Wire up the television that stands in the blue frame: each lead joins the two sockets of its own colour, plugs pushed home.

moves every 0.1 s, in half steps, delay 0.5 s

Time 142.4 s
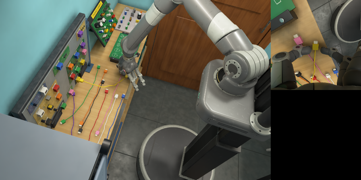C556 R516785464503600498572497430025t500475658i530625657m500523660r470625657e564630464

Rt500503501m500496500
Rt500504501m500495500
Rm500495500
Rt500504500m500495500
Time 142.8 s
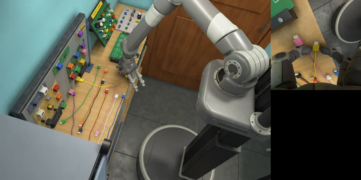C556 R515786464502600498572498430024t500475657i530625657m500523660r470625657e563631464

Rm500495500
Rt500504500m500495500
Rt500501500m500498499
Rt500503499i500496504m500495497r500497503
Rt500505498i500493506m500492496r500493506
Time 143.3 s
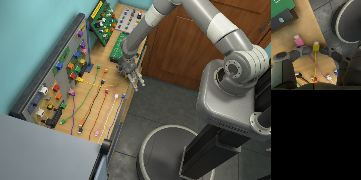C556 R515786465502600499572498431018t500477658i530625657m500519660r470625657e563631463

Ri500493506r500493506
R505504496i500492506m500492496r500492506
R505498496i500492506r500492506
R503492497i500492506r500492506
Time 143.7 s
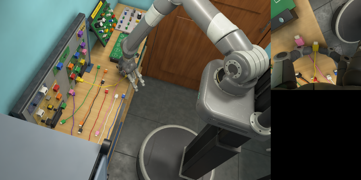C556 R515786465502600498572498431015t500478658i530625657m500516661r470625657e563631464

R502478499t500505498i500492505r500492505
R500468500t500504499i500492505m500494498r500492505
R500466500t500502500i500495503m500496499r500495503
R500470500t500502499i500497502r500496502
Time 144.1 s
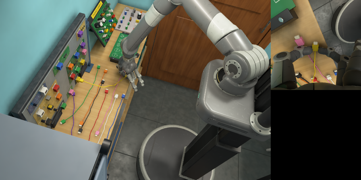C556 R515786465502600498572498431013t500479657i530617663m500515660r470618663e563631464

R500482500i500499500r500499500
Ri500500499
Ri500502499r500502499
hold
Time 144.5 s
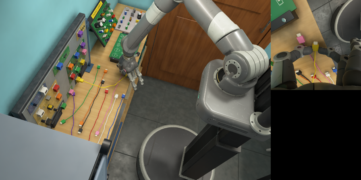C556 R516783464502600498572497430013t500479657i530608669m500515660r470609669e565628464

R500498500
R499488498503498497500i500500499r500501499
R499478496509494490500
R495472487519486482500
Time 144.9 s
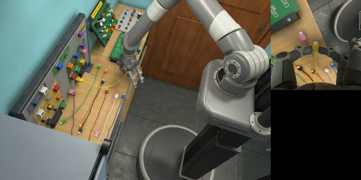C556 R516778464502600498572497431014t500479658i530604672m500516661r470604671e566624463

R492470477532480476500t500503499m500495497e410462418
R488472466543476472500i500499501r500499501e401480404
R482476456551472471500t500504499i500496503m500494497r500496503e405504403
R475478449556470473500t500504498i500495503m500493496r500493504e409528401
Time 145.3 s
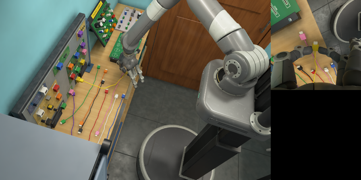C556 R516776464504600500573497431014t500479658i530606671m500516661r470606671e565623463

R472482440559470474500t500505498i500492504m500492496r500493504e412554400
R470486436556472479500i500493504r500495503e418566394
R467488440551472483500i500494503r500495502e425562376
R467488440550472486500i500496502e433558358
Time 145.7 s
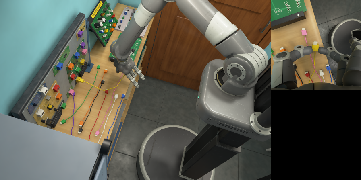C556 R515770460518596522581498441014t500479658i530606670m500516660r470607670e548617448

R466486436551472488500e445568350
R463486433552470490500r500498501e461574348
R455482429553466493500e477576344
R449476425552460496500e494572349
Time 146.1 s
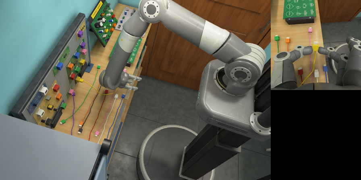C556 R509766449525574562592503461013t500479658i530599674m500516660r470600674e530626426

R443472427546456498500e506562366
R439470433540452500500e514548393
R434464443530448500500e514520421
R432458454522444501500e509492450
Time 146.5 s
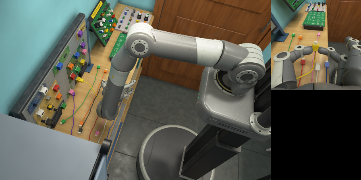C556 R500761434511539591599504487013t500479658i530596676m500516660r470596676e519639395

R433454469513444502500t500504498i500499501m500493497
R434452484506444500500m500492496
R431454498503446501500t500505498e495458510
R429462511501452504500
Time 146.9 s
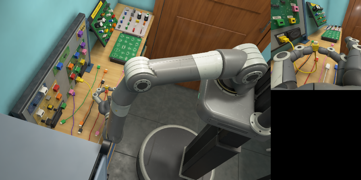C556 R486754418477508597597502522013t500479658i530595676m500516660r470595676e519652367

R427472520501464504500
R430484524501476504500e493498534
R441492519501486502500e495502532
R457498516500494500500
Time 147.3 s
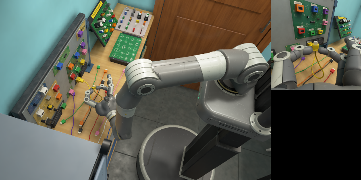C556 R469743412439500579579499561013t500479658i530595676m500516660r470595676e520646360

R477498508
Rt500504498m500493497
Rt500502499i500502499m500495498r500502499
R501500502i500506497m500496498r500506497
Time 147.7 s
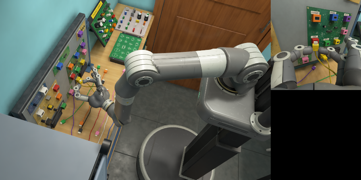C556 R453738415422496562562500578013t500479658i530595677m500516660r470595676e519642365

Ri500509495r500509496
Ri500509495r500509495
Ri500507496r500506496
hold
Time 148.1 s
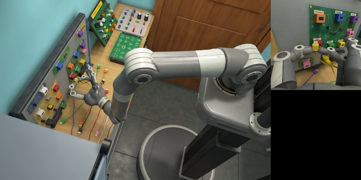C556 R449738416421496561561500579013t500479658i530595677m500516660r470595676e518643368

R493500505i500504498m500496498r500504498
R485500512499500498500i500504498r500504498
R484500514i500503498r500504498
R485500512i500502499
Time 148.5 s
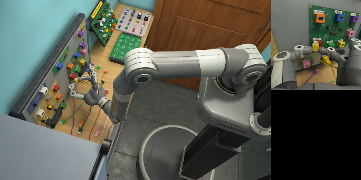C556 R449738417421497561561500579014t500479658i530603672m500516660r470603672e518643368

R486500509
R487500511
R488500509
R493500505i500501499m500497501
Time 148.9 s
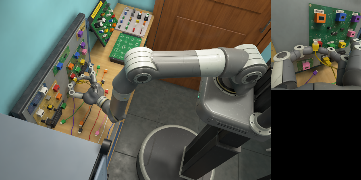C556 R447738418421497561561500579014t500479658i530609669m500516660r470608669e518643369

R505500496
R519498487i500499500r500499501
R519498487i500497501m500496499r500498501
Ri500498501r500499501
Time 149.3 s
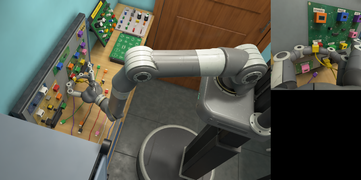C556 R445738420421497561561500579013t500479657i530610668m500515658r470609669e518643371

Rr500500499
Ri500502499r500502499
hold
hold
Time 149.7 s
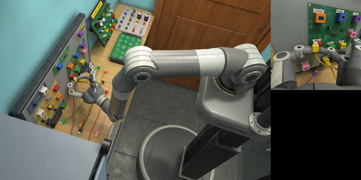C556 R447738418421498561561500579014t500479658i530610668m500516661r470609669e518642370

hold
hold
hold
hold
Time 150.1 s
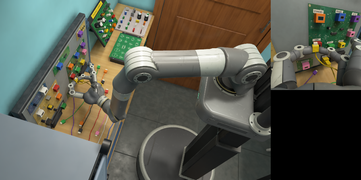C556 R448738418421497561561500579014t500479658i530609669m500516661r470608669e518642369

R503506501491498488500
R503510503480496475500
R504512505476496468500i500499501m500495498r500499501
R507514506475494467500t500503499i500497502m500494498r500497501
R506514504475494467500t500504498i500493504m500493497r500496502
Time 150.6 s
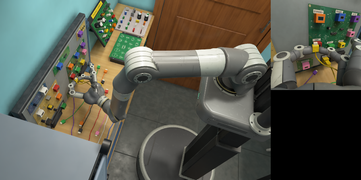C556 R448738418421497561561500579014t500479658i530610668m500516661r470610668e518642369

R504514505477496466500i500493504r500495503
R504512505476496464500t500505498i500492504m500493497r500492505
R506512504476494464500i500492504m500492496r500492505
R506512504477494466500i500493503r500494503
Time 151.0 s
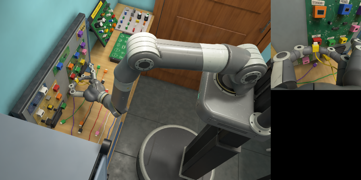C556 R448741418421520558559500581014t500479658i530609668m500516661r470610669e519631374

R504512505480496469500
R497510503487498481500i500497501r500498501
R491508503r500497501
R483502506t500504498m500495497
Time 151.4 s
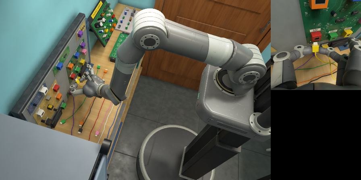C556 R449744419427546550557500582013t500479658i530602673m500516660r470604672e522616383

R479496508t500503499i500503499m500497499r500501499
R485492505i500507497r500506497
R496490501i500509496r500508496
R504490499500498500500i500507496m500496498r500507496
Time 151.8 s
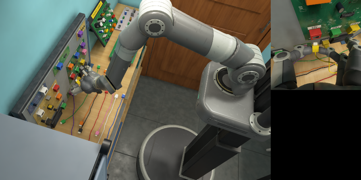C556 R450747420437566541554500584013t500479658i530596675m500515660r470598675e525608389

R509492497500496500500i500506497r500505497
R509490497500496500500r500504498
R509490497500496500500
R508490497500496500500
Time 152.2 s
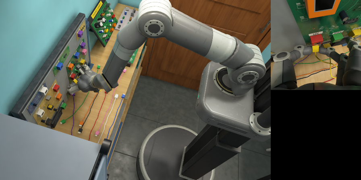C556 R446746421437567540554500584014t500479658i530599674m500516661r470599674e525608389

R504490499
R500488500500496500500
R500488500
R501490502500496500500
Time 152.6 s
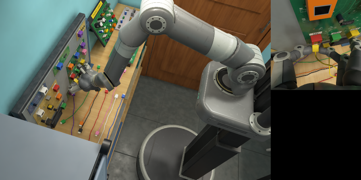C556 R448744420436567539552500585014t500479658i530606670m500516661r470606671e526606390

R499490503501496502500
R499494503507498512500
R499496503513496525500
R498500501515496531500
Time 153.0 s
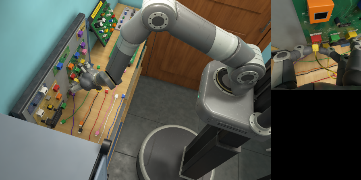C556 R449742420436567537550500587014t500479658i530606670m500516661r470607670e527603391

R498500501516498532500t500503498i500499501m500494497r500498501
R498500501517496534500t500504498i500496502r500496502
R498500501516496532500t500502498m500496498
R499498503516496532500t500502499i500499500r500499500
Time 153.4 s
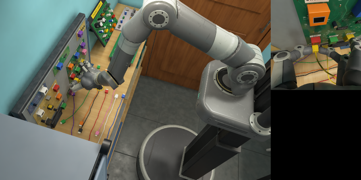C556 R449740420430561538548500588014t500479658i530606670m500516661r470607670e527603392

R501498502515498531500i500502499r500502499
R508502499509498520500t500503499m500495498r500502499
R511506496i500499500m500494497r500499500
R509504497t500502499i500499500m500495498r500499501
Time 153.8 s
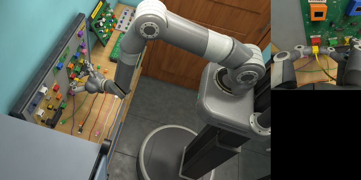C556 R448740421417538541545500589014t500479658i530604672m500516660r470604671e523615393

Ri500501500r500501500
Ri500503499r500502499
Rr500502499
R504500501t500503499i500502499m500494498r500503498
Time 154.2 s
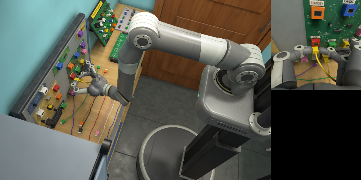C556 R449740421411519542543500590014t500479658i530605671m500516660r470605671e520627394

R518500496t500506497i500501499m500489495r500502499
R535498491t500510495i500498501m500484491r500497501
R555498488t500511495i500496502m500484491r500494503
R567498492501498497500t500512494i500493504m500483490r500493504
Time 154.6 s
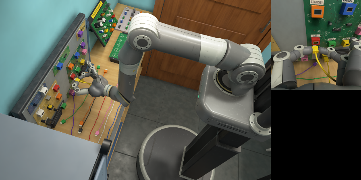C556 R450740420411519542543500590014t500479658i530606671m500516660r470605671e520628394

R568496516504494494500t500513493i500493504m500480488r500493504
R559496540506492493500t500515491i500494503m500477485r500494503e503490520
R546498566504490494500t500517490i500496502m500474483r500495502e505494532
R528500583503490497500i500496502r500496502e508500546
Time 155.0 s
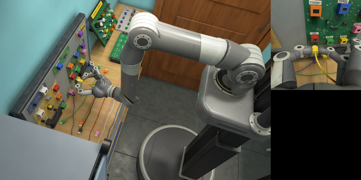C556 R454740419411519542543500590012t500479658i530606670m500515660r470607670e520628394

R510504592501496504500t500513493i500494503m500479488r500494503e509516554
R493508586497498510500t500510495m500484492r500494502e508528552
R470508569496500512500i500497501m500485492r500497501e505530537
R455506551497502510500t500511494m500483491r500501499e501524515
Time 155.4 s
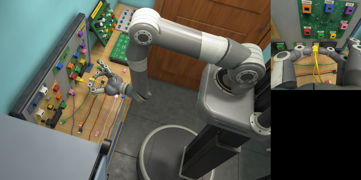C556 R469739424410522538538496592011t500480657i530599675m500515659r470597675e520626397

R452504532498502505500t500513493i500501499m500480488r500503499e498516501
R457500516t500515492m500477486r500503499e498506494
R474498505t500517490m500474483e498498488
Rm500474484e499500496
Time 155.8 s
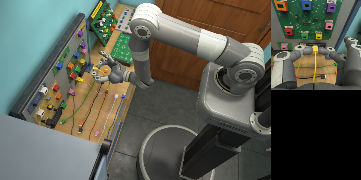C556 R470740443408519535535498594012t500480657i530593677m500515660r470591678e522629408

R500498500t500515492i500499500m500477487r500499500
Rt500511494i500497501m500482491r500496501
Rt500510495i500498501m500485492r500498501
Ri500501500r500501500
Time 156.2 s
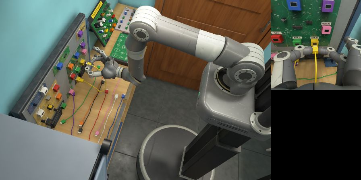C556 R460741449408515535536500593011t500480657i530593677m500515659r470594677e522633410

hold
R498500501496500495500
R494498502495502491500
R492498503496502495500t500511494i500501499m500483491r500501499
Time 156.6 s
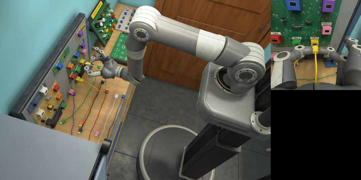C556 R460741449408516536536500593011t500480658i530592677m500515660r470592677e522633409

R494500502t500510495m500485492
R492500503499500498500
R490500502
R490500502
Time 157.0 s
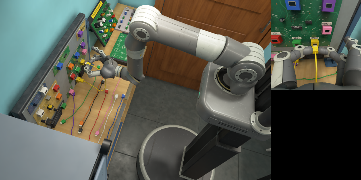C556 R460741449408517535536501593012t500480658i530593677m500515660r470593677e522632409

R488500502t500512494m500481490
R486500503t500514492m500478487
R482500504t500516491m500475486
R479500506t500518490m500473483
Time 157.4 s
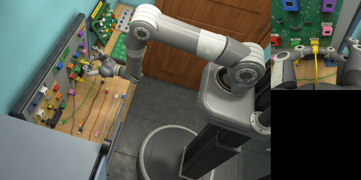C556 R458741450409520536537502593012t500480658i530594676m500515660r470594676e522630408

R477500506t500519489m500470481
R475500507t500520488m500468478e498502488
R473498508
R473498508
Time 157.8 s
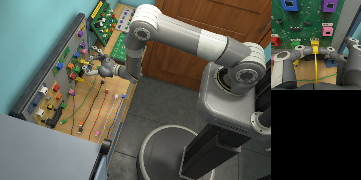C556 R457741450409521536537501593011t500480657i530594676m500515659r470594676e522630407

R471500508
R467500510
R466498510
hold
